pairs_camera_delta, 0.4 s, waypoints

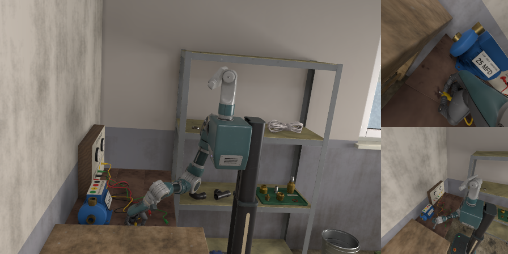R -257 469 1563, -7 94 33, -100 -5 -5, 0, tips 17 35 105, 20 57 108, 6 43 68, -10 40 60, -21 40 54. Base. Camera 851, 8 -97 -24

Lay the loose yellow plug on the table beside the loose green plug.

position x=+3 y=-1 z=+0 rotation rx=+0.1 ry=+0.0 rz=-0.1 grip=+1 thumb thumb_x=+1 thumb_y=+11 thumb_z=-5 index index_x=+0 index_y=-12 index_z=-7 middle middle_x=+0 middle_y=+0 middle_z=-3 ring ring_x=+0 ring_y=+0 ring_z=-3 little little_x=+0 little_y=+1 little_z=-2 | base forward=+0 left=+0 turn_left=+0.0
